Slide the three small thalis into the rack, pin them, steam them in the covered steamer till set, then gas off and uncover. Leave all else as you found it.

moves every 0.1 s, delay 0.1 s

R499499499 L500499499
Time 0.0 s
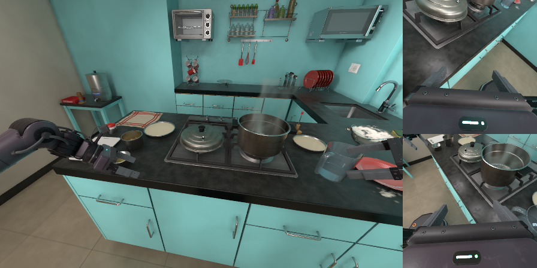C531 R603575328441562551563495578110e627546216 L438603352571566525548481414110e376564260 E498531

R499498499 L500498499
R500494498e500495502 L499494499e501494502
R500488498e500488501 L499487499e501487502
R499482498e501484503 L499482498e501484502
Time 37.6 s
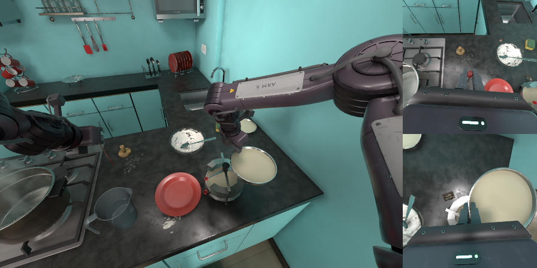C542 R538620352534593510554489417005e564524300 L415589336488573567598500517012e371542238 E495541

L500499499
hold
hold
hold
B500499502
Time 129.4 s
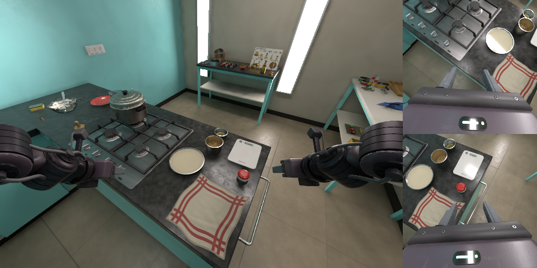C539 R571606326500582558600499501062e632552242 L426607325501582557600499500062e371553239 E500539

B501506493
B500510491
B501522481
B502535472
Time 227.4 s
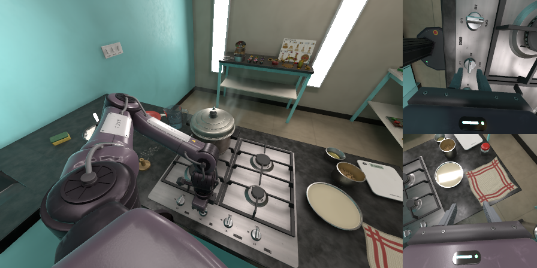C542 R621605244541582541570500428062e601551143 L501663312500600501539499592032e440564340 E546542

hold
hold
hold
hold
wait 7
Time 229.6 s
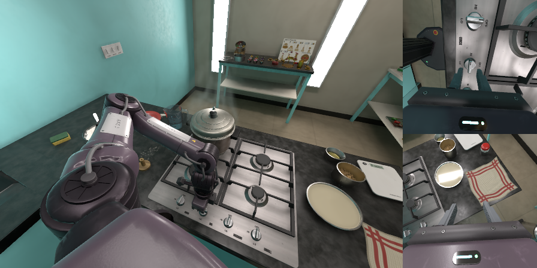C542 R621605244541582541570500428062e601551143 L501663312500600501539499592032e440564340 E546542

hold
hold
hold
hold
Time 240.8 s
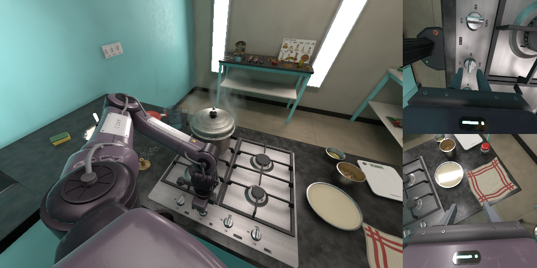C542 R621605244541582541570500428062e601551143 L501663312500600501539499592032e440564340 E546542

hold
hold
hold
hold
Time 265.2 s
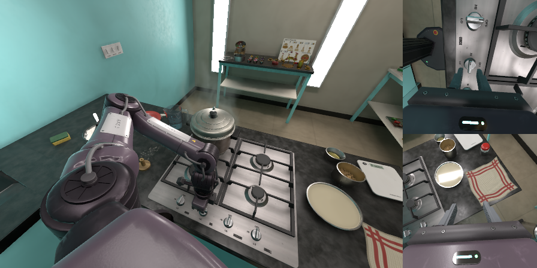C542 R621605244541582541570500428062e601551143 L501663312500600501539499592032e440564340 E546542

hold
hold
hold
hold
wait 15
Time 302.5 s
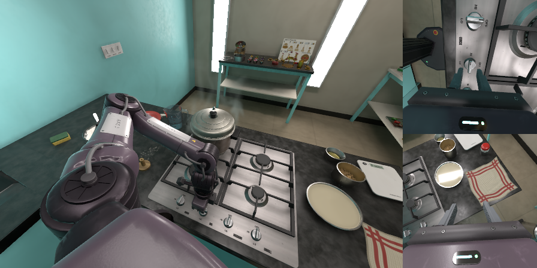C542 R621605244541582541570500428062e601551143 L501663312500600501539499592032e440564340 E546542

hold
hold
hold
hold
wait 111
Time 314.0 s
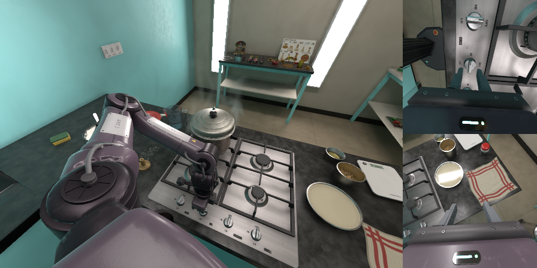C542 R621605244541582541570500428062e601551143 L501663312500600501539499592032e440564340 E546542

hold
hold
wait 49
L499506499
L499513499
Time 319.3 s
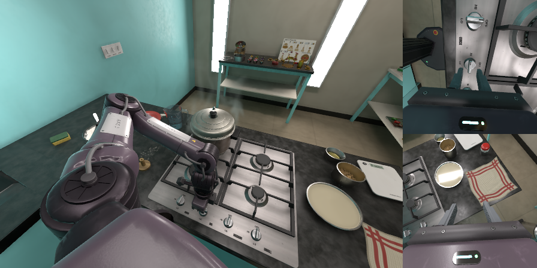C542 R621605244541582541570500428062e601551143 L501664312500600501539499592032e440564340 E546542

L499517500
L499518500499500499500
L499517499
L499514499
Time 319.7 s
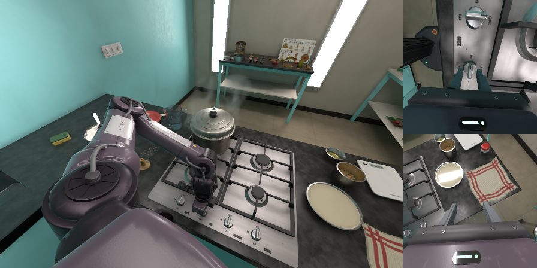C542 R621605244541582540570500428062e601551143 L501672312500600500539500592032e441567340 E546542

L499507499
hold
hold
L500500499500500500468
hold
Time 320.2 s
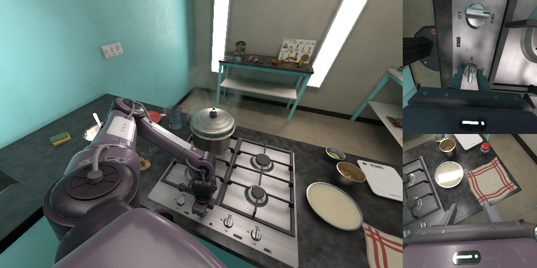C542 R621605244541582541570500428062e601551143 L501674312500600500539500592032e442568340 E546542

hold
hold
hold
L499500499
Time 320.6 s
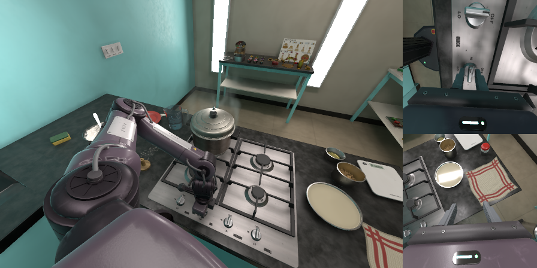C542 R621605244541582541570500428062e601551143 L501674312500600500539500592017e442568340 E546542

hold
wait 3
L498500499500501500500
L498500499500504500500
L498500499500508500500
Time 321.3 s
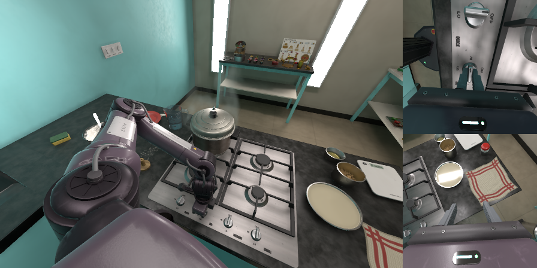C542 R621605244541582541570500428062e601551143 L501674312500600500540500592011e442568340 E546542

L498500499500513500500
L498500499500518500500e506497501
L498500499500523500500
L498500499500527500500
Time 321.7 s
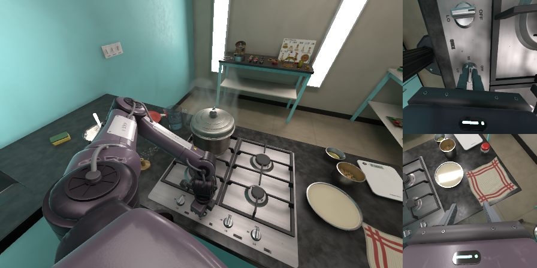C542 R621605244541582541570500428062e601551143 L501674312500600500563500577011e443567340 E546542

L498500499500530500500
L498500499500533500500
L499500499500535500500
L499500499500535500500e506496502
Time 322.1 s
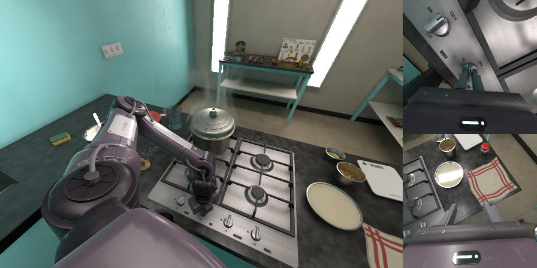C542 R621605244541582541570500428062e601551143 L501674312500600500592500539011e443567340 E546542

L499500499500535500500
L499500499500534500500
L499500499500531500500
L499500499500528500500
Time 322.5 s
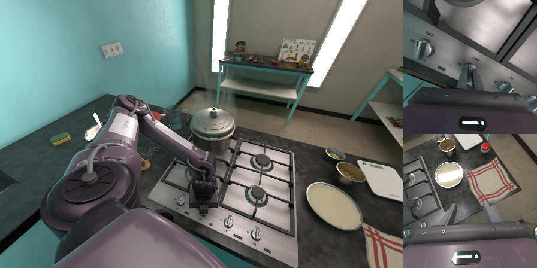C542 R621605244541582540570500428062e601551143 L501674312500600500599500489011e444566341 E546542

L499500499500523500500
L499500499500519500500
L499500499500514500500
L499500499500509500521
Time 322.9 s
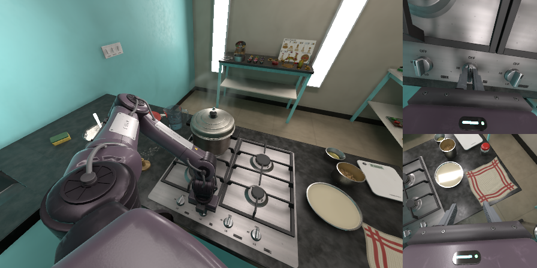C542 R621605244541582540570500428062e601551143 L501674312500600500593500463011e444565341 E546542

L499500499500505500500
hold
hold
hold
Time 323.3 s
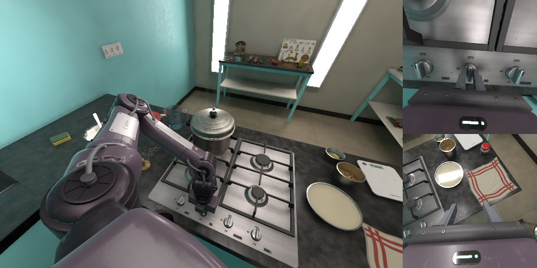C542 R621605244541582541570500428062e601551143 L501674312500600499591500458029e445565341 E546542

hold
hold
hold
L499498500
L499490500e501494500
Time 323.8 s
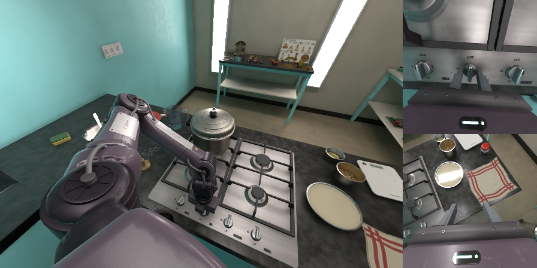C542 R621605244541582541570500428062e601551143 L501674312500600500590500457032e445565341 E546542

L500481500e498489501
L501470503501502499500
L503461509503504499500
L506458518504507498500
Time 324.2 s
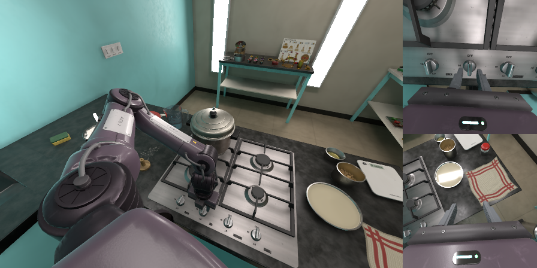C542 R621605244541582541570500428062e601551143 L502661314501600502589500454032e441559340 E546542

L510458525506509497503
L511459530507508497500
L510460532506506496506
L508461533506503496500
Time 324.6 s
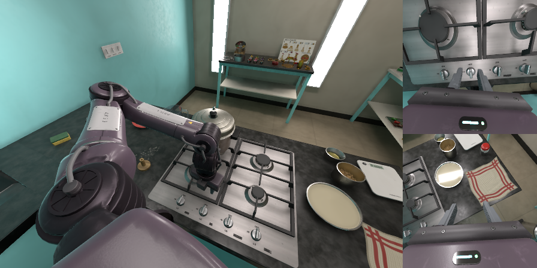C542 R621605244541582541570500428062e601551143 L506645325506599509583500445038e436555339 E546542

L507461533507501496504
L507461533507501496500
L507461534507500496503
L507462535507500495500
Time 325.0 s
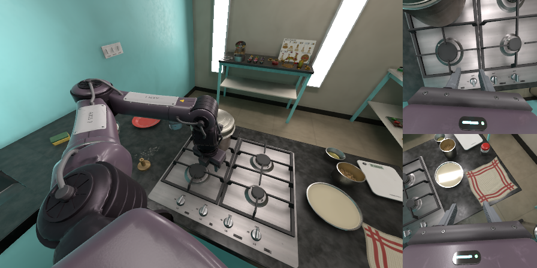C542 R621605244541582541570500429062e602551143 L510628340513597519582500443045e430552336 E546542

L507463536507500495505e497493497
L506466539507500496500e497491498
L505470542507500496504
L504476545506500496500
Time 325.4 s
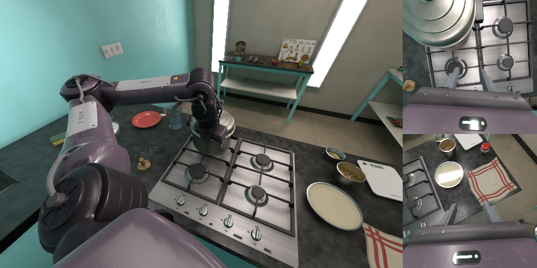C542 R621605244541582541570500428062e601551143 L513612357520594529582500443054e427549334 E546542

L503481548506500495504
L501486550507500495500
L500491550507500496504
L499495550506499496500
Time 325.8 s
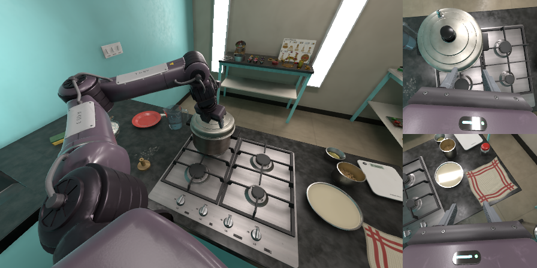C542 R621605244541582541570500429062e602551143 L515604382527589538582500443062e427549334 E546542

L499497550506499496503
L500498547506500496500
L500499542505500497500
L499499532504500498500
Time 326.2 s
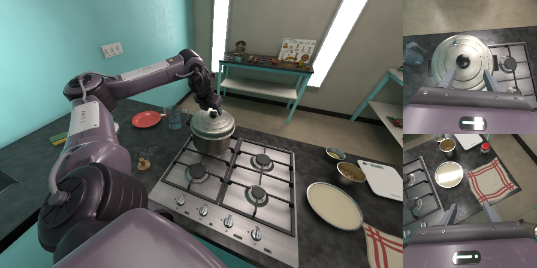C542 R621605244541582540570500428062e601551143 L515603403531584544582500443065e429549335 E546542

L499499520503500498500
L500499509
hold
L500499498501500500500
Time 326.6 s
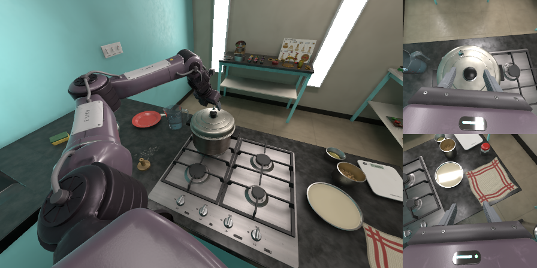C542 R621605244541582540570500428062e601551143 L515603409532582546582500443065e430549335 E546542

hold
L500501498
L500506499
L501512500
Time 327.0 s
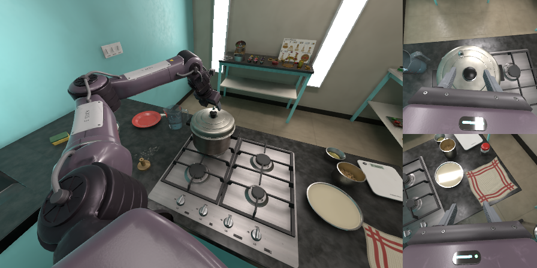C542 R621605244541582540570500428062e601551143 L515604409532582547582500443065e430549336 E546542

L502517500
L503519500
L502517500
L501513500501500500500e503499501
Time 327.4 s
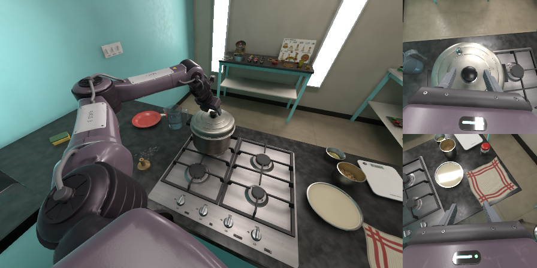C542 R621605244541582540570500428062e601551143 L516612410532582547582500443065e431551336 E546542

L501506500
hold
hold
L499499498500500499460
L499499498500500499460
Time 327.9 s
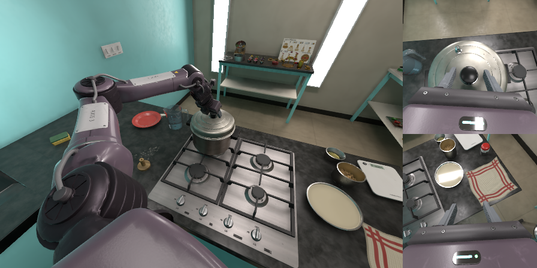C542 R621605244541582540570500429062e601551143 L516615410532582548582501443065e431551336 E546542

L499499499500500500460
L500499499
L500499498500500500460
L500499498500500500460
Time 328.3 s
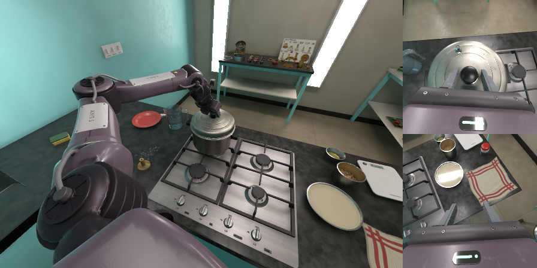C542 R621605244541582540570500428062e601551143 L516615410533582547582500443039e431551336 E546542

L500499498500500500490
L500499499500500500490
L499499499500500500490
hold
L499498499
L500491498
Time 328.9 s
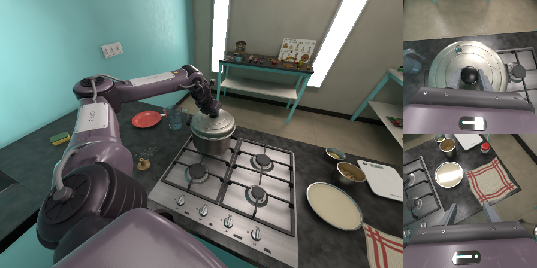C542 R621605244541582540570500428062e601551143 L516615410533582547582500443038e431551336 E546542

L500482498
L500469499
L501461498
L511461493
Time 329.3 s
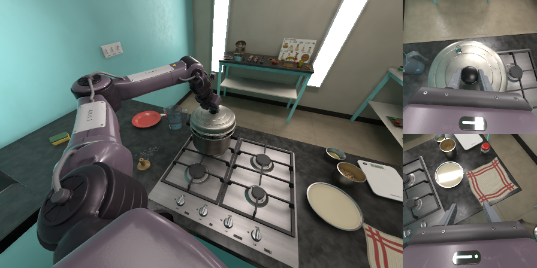C542 R621605244541582540570500428062e601551142 L516604410532582547582500443038e432548336 E546542

L523467488
L536481484
L546493480
L549499478e536487508
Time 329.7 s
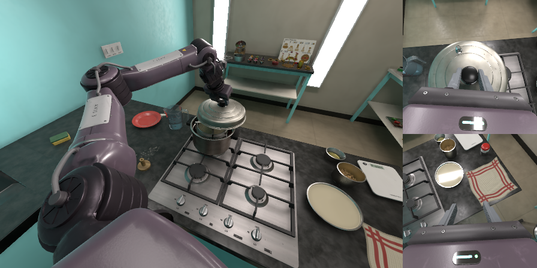C542 R621605244541582540570500428062e602551143 L531595404532582547582500443038e442544339 E546542

L548497478
L547496478
L546498477
L547498478
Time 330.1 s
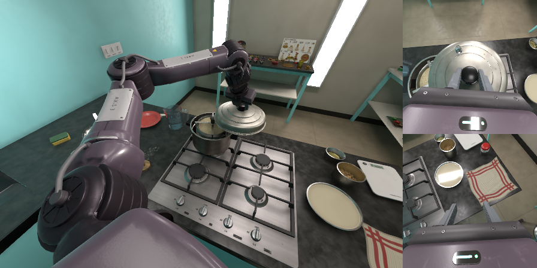C542 R621605244541582540570500428062e601551143 L553595395532582547582500443038e459540341 E546542

L548498478
L547498479
L546499479
L543505480
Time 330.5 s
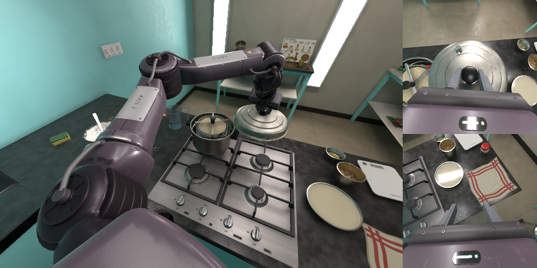C542 R621605244541582540570500428062e601551143 L574596386532582547582500443038e479538339 E546542

L538513482
L525523487
L512531493
L502534498e509515500
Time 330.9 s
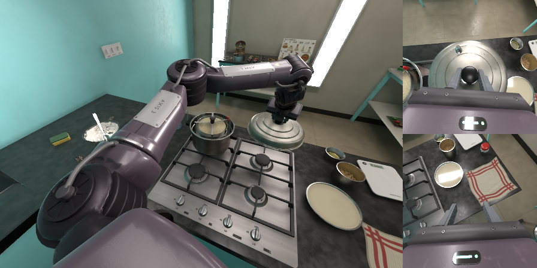C542 R621605244541582541570500428062e600551143 L587606380532582548582501443038e490543337 E546542

L498535500e506513500
L497534500
L498533499
L498533499
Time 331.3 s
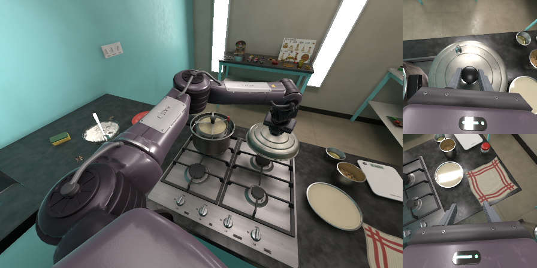C542 R621605244541582541570500429062e601551142 L587620380533582547582500443038e492547337 E546542

L498534498
L498534499
L498531499
L498525499
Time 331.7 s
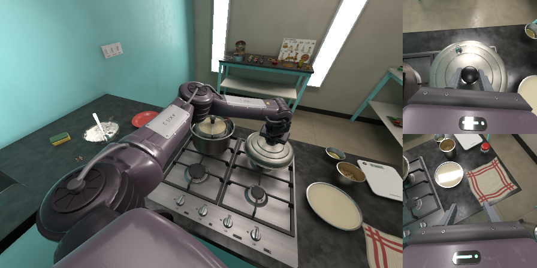C542 R621605244541582541570500428062e600551143 L587636380532582547582500443038e493555337 E546542

L498518499
L498512499
L498508499
L498508499
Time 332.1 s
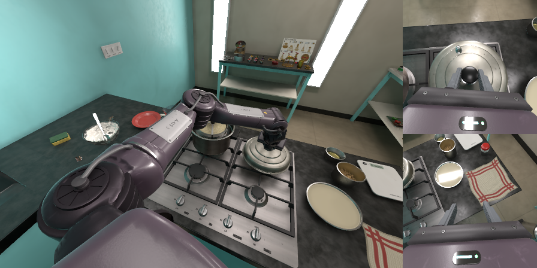C542 R621605244541582541570500428062e601551142 L587645380532582547582500443038e494560336 E546542

L498508500500500500524
L498504500
hold
hold
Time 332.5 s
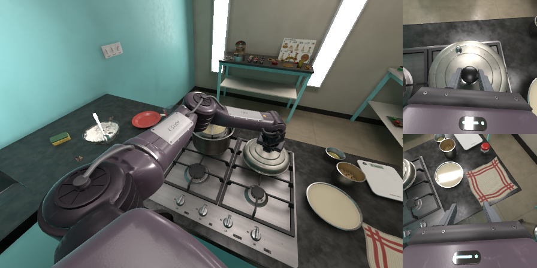C542 R621605244541582541570500428062e601551143 L587647381532582547582500443038e495562336 E546542

hold
hold
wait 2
L499498499
L498492498
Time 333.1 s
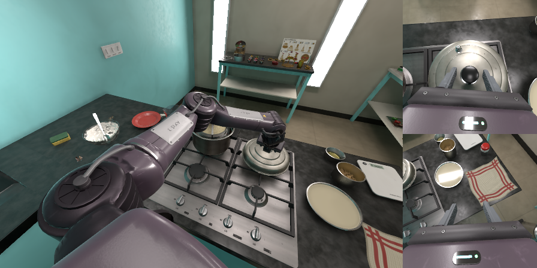C542 R621605244541582541570500428062e601551143 L587648380532582547582500443062e495562336 E546542

L496484496
L493475494
L490469492
L480468489500501500500
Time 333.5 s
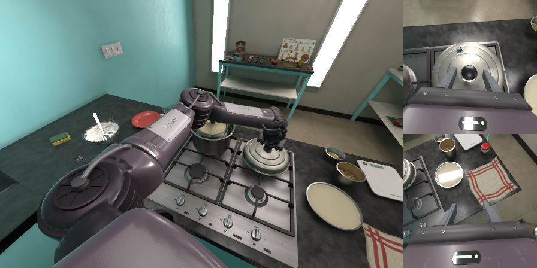C542 R621605244541582541570500429062e601551143 L585639378533582547582500443062e491557338 E546542

L470470487500503500500e468481510
L462473485500504500500
L458476484500504500500
L457478485500504500500
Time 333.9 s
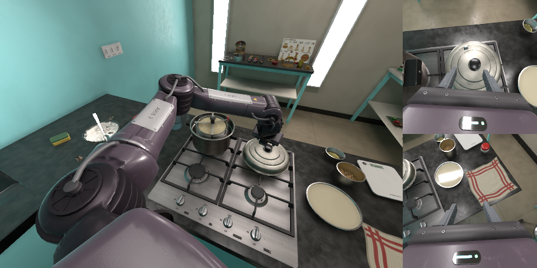C542 R621605244541582541570500429062e601551143 L572627372535582546580501439062e473549342 E546542

L458478484499505500500
L458478484499505500500
L458478484500504501500
L458478484500504501500
